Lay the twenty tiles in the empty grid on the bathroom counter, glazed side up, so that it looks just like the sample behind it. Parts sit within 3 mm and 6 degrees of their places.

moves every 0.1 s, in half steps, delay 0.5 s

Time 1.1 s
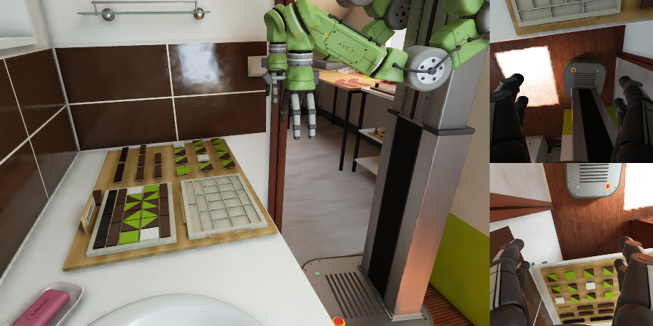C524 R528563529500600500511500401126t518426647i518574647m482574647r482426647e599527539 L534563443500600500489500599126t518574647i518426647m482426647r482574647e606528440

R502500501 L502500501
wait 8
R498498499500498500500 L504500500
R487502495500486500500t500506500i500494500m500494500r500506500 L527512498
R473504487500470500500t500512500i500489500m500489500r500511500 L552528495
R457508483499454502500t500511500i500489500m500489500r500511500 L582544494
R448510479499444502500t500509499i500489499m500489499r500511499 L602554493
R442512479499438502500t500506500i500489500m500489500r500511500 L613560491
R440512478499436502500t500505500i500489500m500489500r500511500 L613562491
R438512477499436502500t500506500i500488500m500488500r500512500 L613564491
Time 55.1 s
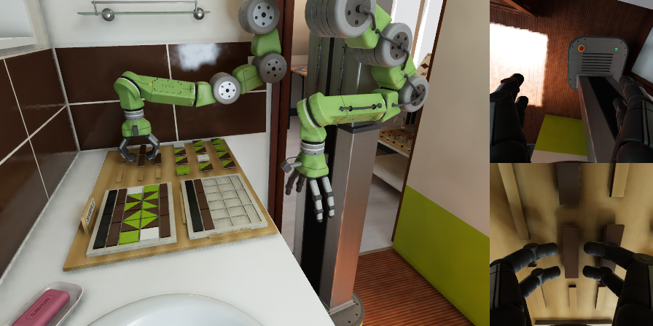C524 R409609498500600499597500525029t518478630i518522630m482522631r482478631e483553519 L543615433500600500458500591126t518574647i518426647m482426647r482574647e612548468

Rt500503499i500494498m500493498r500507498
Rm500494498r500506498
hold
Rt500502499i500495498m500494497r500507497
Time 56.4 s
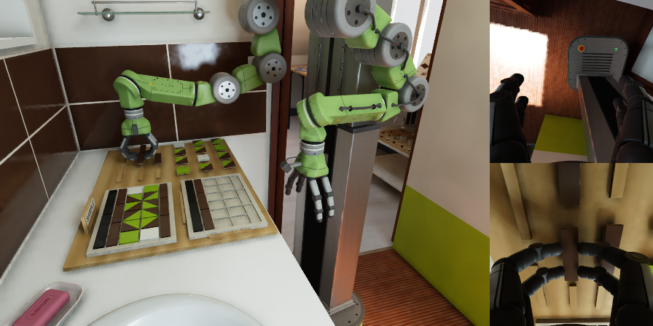C524 R410607497500600499597500525017t518482630i518515630m482515630r482483631e485552519 L543615433500600500458500591126t518574647i518426647m482426647r482574647e612548468

R593500419497500501500
R592502421
R592500421497500501500
R593500419
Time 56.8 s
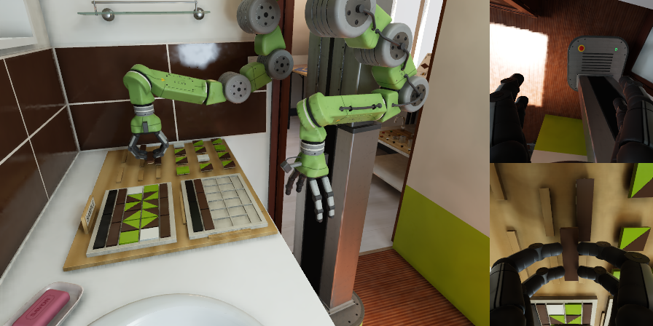C524 R426602483498600500597502525017t518482630i518515630m482515630r482483631e496552519 L544615433500600500458500591126t518574647i518426647m482426647r482574647e612548468

R593500419497500501500
R592500421
R593500419497500501500
R593500419r500509495
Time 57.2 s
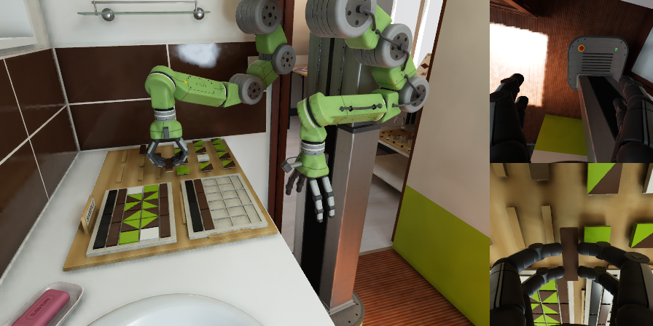C524 R443602468497600499597504525017t518482630i518515630m482515630r482483631e502554519 L544615433500600500458500591126t518574647i518426647m482426647r482574647e612548468

R593500419497500501500
R593500419
R592500421497500501500
R592502421
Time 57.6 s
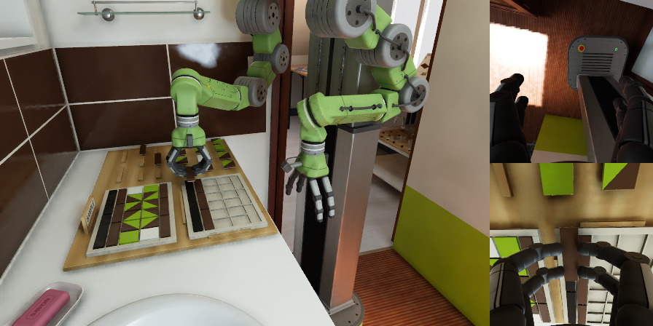C524 R464602449495600498597506525017t518482630i518515630m482515630r482483631e505556515 L544615433500600500458500591126t518574647i518426647m482426647r482574647e612548468

R592506421496500500500
R580514429
R561526445
R538524465498500499500
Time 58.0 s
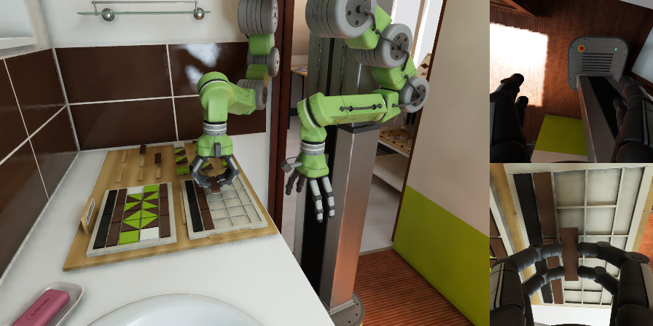C524 R484602432493600498597507525017t518482630i518515630m482515630r482483631e507556505 L544615433500600500458500591126t518574647i518426647m482426647r482574647e612548468

R514514486
hold
hold
R499498502
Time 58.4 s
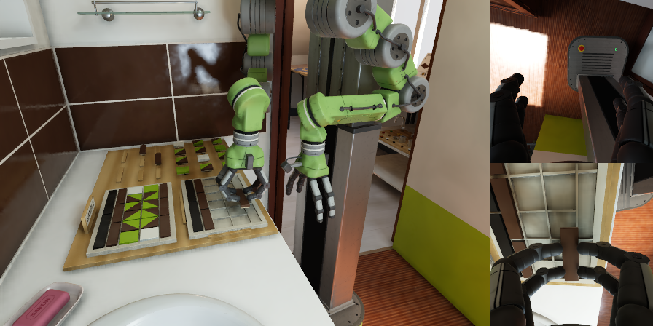C524 R501605417492600496596509525017t518482630i518515630m482515630r482483631e511556494 L544615433500600500458500591126t518574647i518426647m482426647r482574647e612548468

R500502500498500499500
R501508503496502500500
R500512504
R502510505
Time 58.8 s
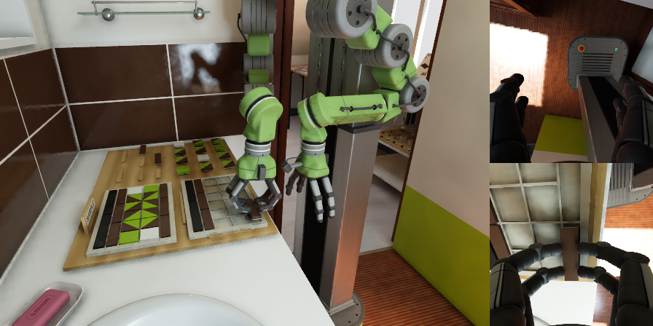C524 R504607414492600496597509525017t518482630i518515630m482515630r482483631e511557492 L544615433500600500458500591126t518574647i518426647m482426647r482574647e612548468

R501508503502500494500
R497506501508500486500
R496504499509500484500
hold
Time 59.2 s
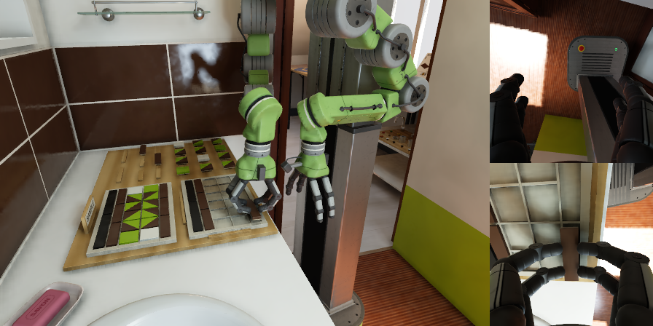C524 R505609414492600494597509524017t518482630i518515630m482515630r482483631e511558494 L544615433500600500458500591126t518574647i518426647m482426647r482574647e612548468

R499500502
hold
hold
hold
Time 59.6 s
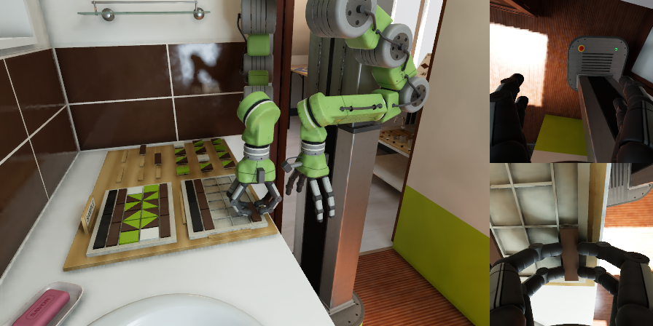C524 R505610414496600497597504524017t518482630i518515630m482515630r482483631e511558492 L544615433500600500458500591126t518574647i518426647m482426647r482574647e612548468

hold
R499500504
hold
hold
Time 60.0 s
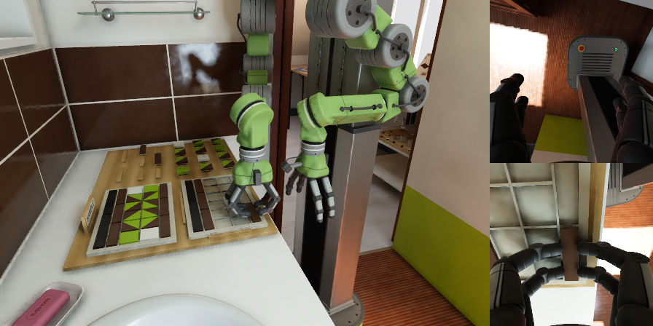C524 R505610414500600498597500524017t518482630i518515630m482515630r482483631e510557491 L544615433500600500458500591126t518574647i518426647m482426647r482574647e612548468

hold
Rt500501500i500497499m500497499r500505498
Rt500500501i500499500m500499500r500501500
Rt500499500i500501500m500501500r500499500
Rt500498500i500502500m500502500r500498500
Rt500497500i500503500m500503500r500497500
R499498502t500495500i500507500m500507500r500494500
R499490502
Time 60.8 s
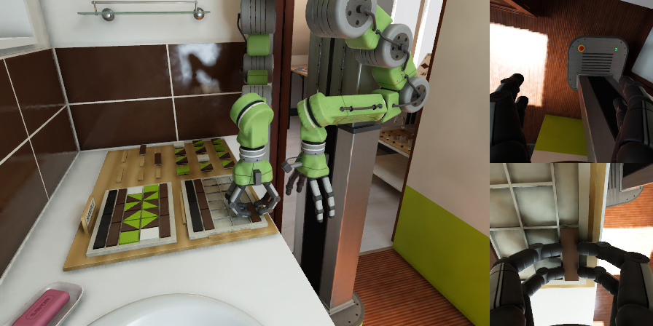C524 R505611414500600498597500524017t518482630i518515630m482515631r482483631e510558491 L544615433500600500458500591126t518574647i518426647m482426647r482574647e612548468

R496480505
R482470519i500503501
R463464539
R439470566t500500501
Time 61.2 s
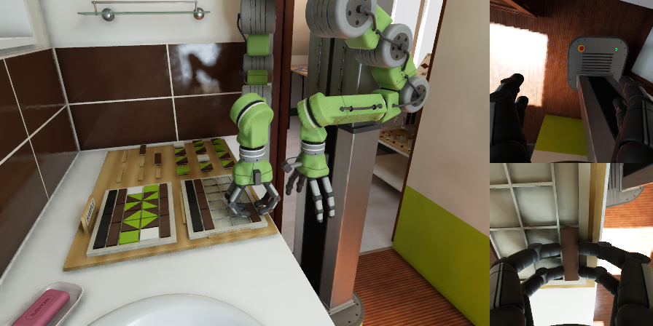C524 R505611414500600498597500524021t518480630i518517630m482517631r482481631e510558491 L544615433500600500458500591126t518574647i518426647m482426647r482574647e612548468

R418480586
R411490594
R410498595
R410502595504498501500
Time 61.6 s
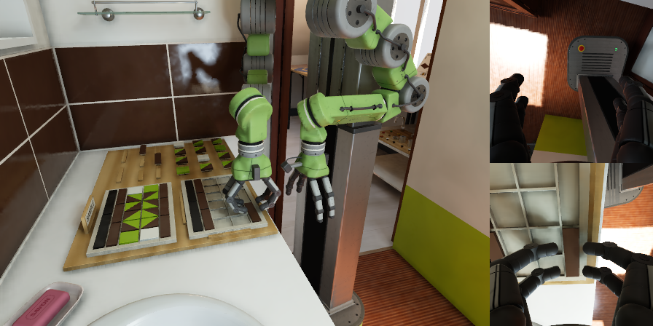C524 R502606417500600498597500524030t518476630i518523630m482523631r482477631e509556495 L544615433500600500458500591126t518574647i518426647m482426647r482574647e612548468

R411502594
R412500592
R411502594
R408502595
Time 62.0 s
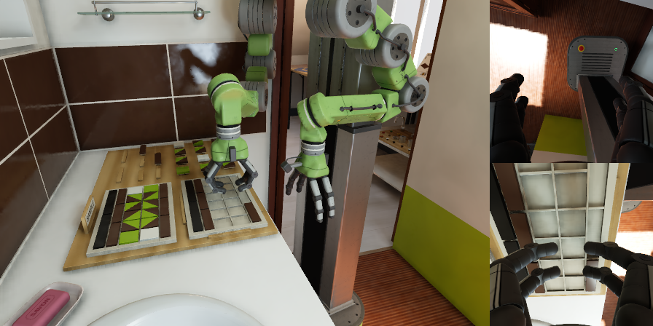C524 R486602434500600497597500524031t518476631i518523631m482523631r482477631e506557509 L544615433500600500458500591126t518574647i518426647m482426647r482574647e612548468

R408502595
R409500593e497484514 Le503500499
R411500594
R411502594
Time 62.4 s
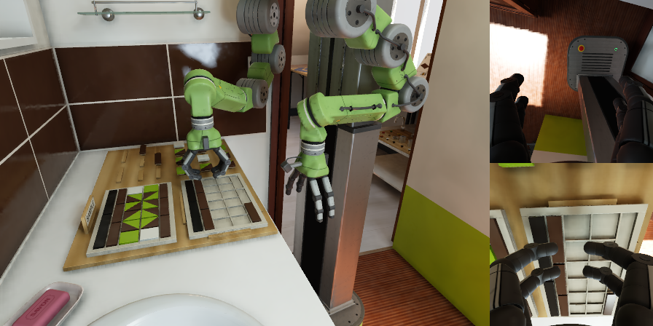C524 R468602453500600498597500525031t518476631i518523631m482523631r482477631e507556519 L544615433500600500458500591126t518574647i518426647m482426647r482574647e612548468

R410504595
R409506593
R412514590
R430528573
